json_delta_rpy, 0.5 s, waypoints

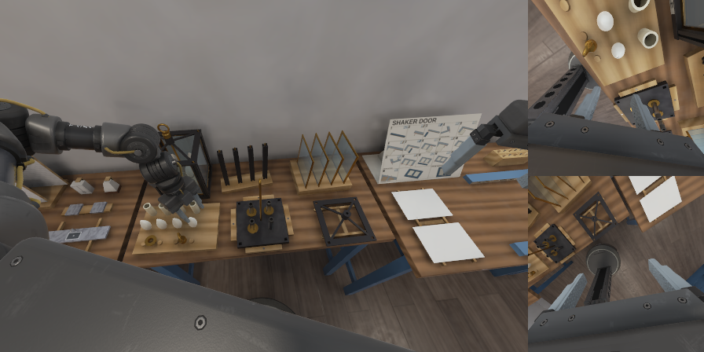R 427 -308 506, 0 0 -100, 0 -100 0, 110. L 372 332 164, -8 -23 -97, 94 -35 0, 54. Base. Head 14 52. Camera 123 19 773, 60 15 -79, 25 -97 0

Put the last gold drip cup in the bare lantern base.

{"right": {"position": {"x": 0.1, "y": -0.5, "z": 0.1}}, "left": {"position": {"x": -93.8, "y": 165.1, "z": -68.1}, "rotation": {"roll": 0.1, "pitch": 0.1, "yaw": 18.8}}, "base": {"forward": -0.1, "left": 0.0, "turn_left": 0.0}}
